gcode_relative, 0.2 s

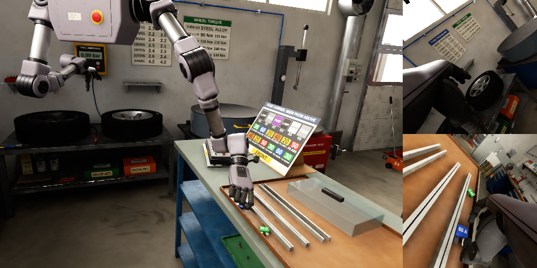R -210 -615 16, -11 13 -99, -93 -35 6, 17, tips 15 24 109, 23 69 109, 5 44 74, -11 40 66, -27 37 59. L 408 288 310, 47 8 -88, -88 10 -46, 96, tips 15 12 123, 26 -105 124, 5 -106 125, -16 -106 122, -40 -102 103. Base. Camera -1004 -588 508, 94 14 -29, 17 -98 5

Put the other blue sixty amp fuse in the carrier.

T1 G91 G1 X-0.1 Y0.3 Z-7.1 A0.0 B0.0 C0.0 S17.0
